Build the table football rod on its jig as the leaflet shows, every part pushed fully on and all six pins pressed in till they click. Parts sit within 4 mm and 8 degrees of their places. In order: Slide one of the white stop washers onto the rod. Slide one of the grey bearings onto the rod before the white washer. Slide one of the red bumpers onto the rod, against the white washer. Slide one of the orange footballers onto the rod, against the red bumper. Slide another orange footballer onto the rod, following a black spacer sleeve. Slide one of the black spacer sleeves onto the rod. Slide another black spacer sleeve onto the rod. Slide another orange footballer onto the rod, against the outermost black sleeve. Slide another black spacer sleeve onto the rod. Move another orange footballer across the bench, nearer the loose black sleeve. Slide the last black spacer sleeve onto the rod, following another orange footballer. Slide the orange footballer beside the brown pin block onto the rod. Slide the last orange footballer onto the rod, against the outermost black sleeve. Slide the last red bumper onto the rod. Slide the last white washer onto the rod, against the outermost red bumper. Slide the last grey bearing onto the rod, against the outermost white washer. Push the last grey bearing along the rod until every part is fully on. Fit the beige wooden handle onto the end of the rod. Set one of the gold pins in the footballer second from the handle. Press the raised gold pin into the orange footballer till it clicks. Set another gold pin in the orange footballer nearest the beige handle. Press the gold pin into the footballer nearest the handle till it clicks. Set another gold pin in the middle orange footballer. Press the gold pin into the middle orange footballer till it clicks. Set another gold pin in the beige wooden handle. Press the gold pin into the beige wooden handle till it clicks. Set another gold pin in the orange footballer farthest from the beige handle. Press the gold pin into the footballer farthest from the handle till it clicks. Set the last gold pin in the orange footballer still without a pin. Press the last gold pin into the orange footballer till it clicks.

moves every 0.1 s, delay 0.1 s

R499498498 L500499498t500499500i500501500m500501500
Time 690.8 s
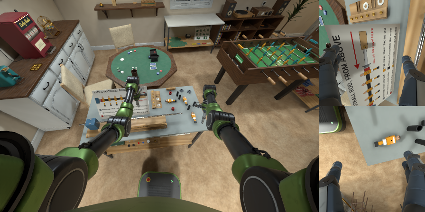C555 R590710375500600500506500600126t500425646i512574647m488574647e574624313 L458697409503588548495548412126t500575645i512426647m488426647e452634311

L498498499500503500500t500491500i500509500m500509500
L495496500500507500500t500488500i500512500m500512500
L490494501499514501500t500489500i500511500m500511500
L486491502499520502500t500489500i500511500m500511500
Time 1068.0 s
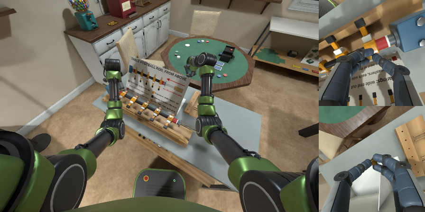C555 R552637420500593536558529424001t500491645i512511646m488508646e562630309 L432656396504600493450508586000t500509645i512495645m488488647e445637307

R441446495511493503500
R439451491509492503500
R435461485507492503500
R432472479504491503500
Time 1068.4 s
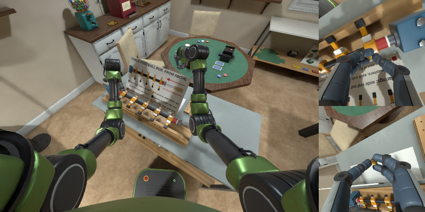C555 R532619418494588547563540433001t500491645i512511646m488508646e554628311 L432656396504600493450508586000t500509645i512495645m488488647e445637307

R429489473501491504500
R430504468497490503500
R433519465494490502500
R437528463493491501500
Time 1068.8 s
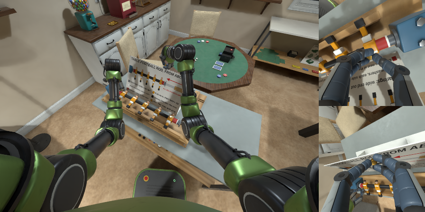C555 R508616410486588546568542441001t500491645i512511646m488508646e545629309 L432656396504600493450508586000t500509645i512495645m488488647e445637307

R440535462491491500500
R443538460491491499500
R446541459489491499500
R449543458489492498500 Lt500494498
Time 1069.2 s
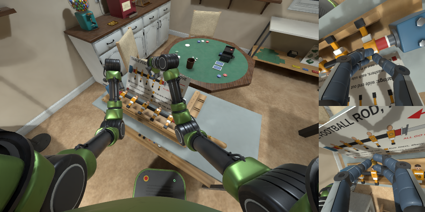C555 R488627397482592535575536444001t500491645i512511646m488508646e537633303 L432656396504600493450508586000t500509645i512495645m488488647e445637307

R452545457488492498500
R454546457488493498500
R457545458489493497500
R461542461490494497500
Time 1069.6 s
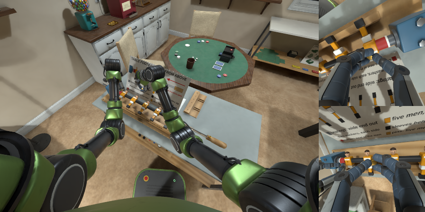C555 R471643382482596521580526447001t500491645i512511646m488508646e531637296 L432656396504600493450508586000t500509645i512495645m488489647e445637308

R468534467491494498500
R476526475493496499500
R486514485
R494506492498499500500
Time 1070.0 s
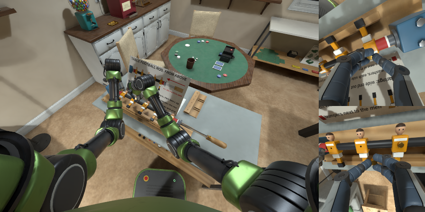C555 R461655371484598510584519450001t500491645i512511646m488508646e528638291 L433656396504600493450508586000t500509645i512495645m488489647e445637308

hold
hold
hold
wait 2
R502499499
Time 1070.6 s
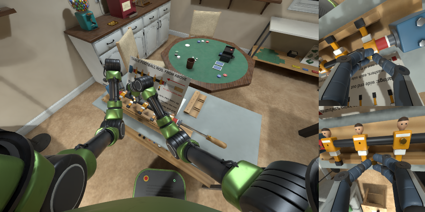C555 R460656370484598509585518450001t500491645i512511646m488508646e527639290 L433656396504600493450508586000t500509645i512495645m488489647e445637308

hold
hold
L501500498
L501502498
L501504498
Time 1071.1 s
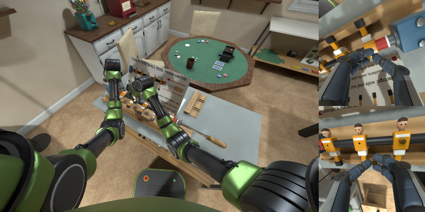C555 R460656370484598509585518450001t500491645i512511646m488508646e527639290 L433656396504600493450508586000t500509645i512495645m488489647e445637308

L501505499
L501505499
L501505499
L501506499
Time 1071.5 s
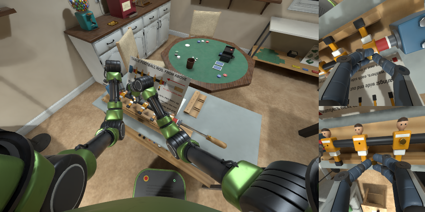C555 R460656370484598509585518450001t500491645i512511646m488508646e527639290 L433658396504600493450508586000t500509645i512495645m488489647e445638307

Rt500507497i500491496 L501506499
L501506499
L501506499
L501506499
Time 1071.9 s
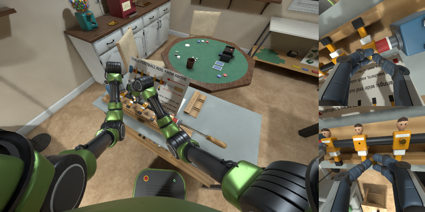C555 R460656370484598509585518450001t500491645i512511646m488508646e527639290 L433660396504600493450508586000t500509645i512495645m488489647e445639306

L501506498
R501499500 L501505498
R501499499 L501499499
hold
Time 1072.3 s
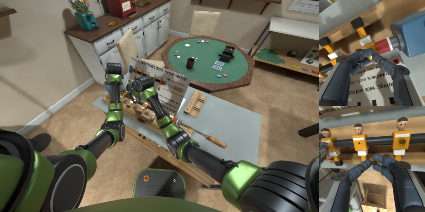C555 R460656371484598509585518450001t500491645i512510646m488508646e527639291 L433662396504600493450507586000t500509645i512495645m488489646e445639306

hold
L500497499
hold
hold
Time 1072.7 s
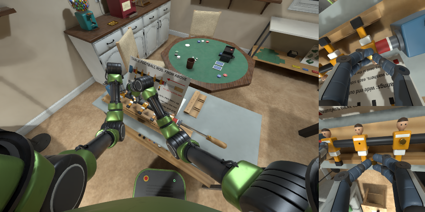C555 R460656370484598509585518450001t500491645i512510646m488508646e527639290 L433662396504600493450508586000t500509645i512495646m488489647e445639305

Lm500512495
L501498498t500497499m500505498
Lt500501500m500499500
L501498498t500502500i500498500m500498500
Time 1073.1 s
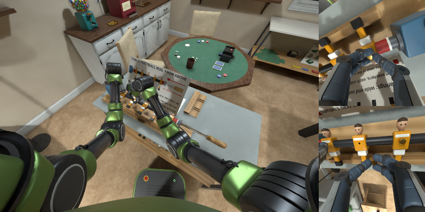C555 R460656370484598509585518450001t500491645i512510646m488508646e527639290 L433662396504600493450508586001t500509645i512495646m488489647e445639305

Lt500503500i500496500m500498500
Lt500504500i500495500m500497500
Lt500507500i500488501m500493500
Lt500506500i500487501m500493499
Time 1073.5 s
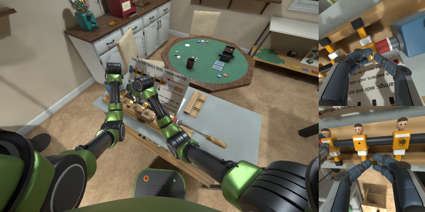C555 R460656370484598509585518450001t500491645i512510646m488508646e527639290 L433661396504600493450508586008t500513645i512491646m488485647e445639306

Li500492501m500496500
Lt500502500i500497500m500501500
Lm500502500
L501494499i500501500
L501488499
